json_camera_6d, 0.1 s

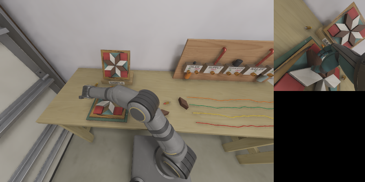R -250 45 678, 0 65 76, 5 -76 65, 35, tips 12 15 104, 18 63 106, 3 63 105. Base. Camera 1459, 0 -65 -76
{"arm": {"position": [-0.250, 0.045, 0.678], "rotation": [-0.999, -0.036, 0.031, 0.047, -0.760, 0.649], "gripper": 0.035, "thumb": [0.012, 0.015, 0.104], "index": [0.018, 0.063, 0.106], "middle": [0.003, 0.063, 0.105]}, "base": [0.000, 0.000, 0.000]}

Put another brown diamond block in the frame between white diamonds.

{"arm": {"position": [-0.250, 0.047, 0.679], "rotation": [-0.999, -0.036, 0.031, 0.047, -0.760, 0.648], "gripper": 0.021, "thumb": [0.013, 0.023, 0.103], "index": [0.018, 0.059, 0.105], "middle": [0.003, 0.061, 0.105]}, "base": [0.000, 0.000, 0.000]}
